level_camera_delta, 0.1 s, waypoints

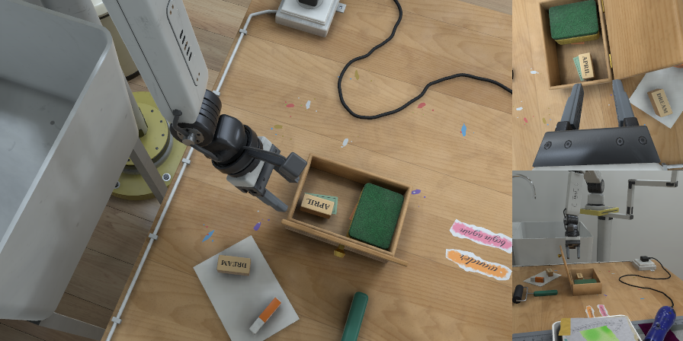R 37 741 254, 60 76 -25, -38 0 -93, 37. Camera 1600, 0 93 36, 100 0 0

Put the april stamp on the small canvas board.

R549534505499492497500
